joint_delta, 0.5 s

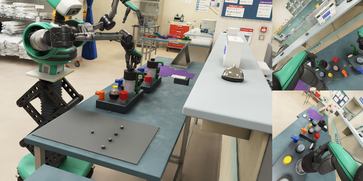R joints 113 44 -101 95 120 -55 -28, 509 -60 214, 0 2 -100, 30 96 2, 19, tips 17 29 124, 25 63 126, 6 64 125, -10 43 56, -22 42 51. L joints 118 60 -60 107 87 -108 44, 426 252 447, 0 0 -100, -100 0 0, 96, tips 15 12 123, 21 -106 124, 4 -106 125, -13 -107 122, -28 -104 102. Torso joints 272. Base. Camera 818 -1459 575, -18 93 -33, 97 21 8

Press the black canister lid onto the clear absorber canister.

R493504498504494506498485t503525491i497485495m500488495r500500500l500500500 B500500500
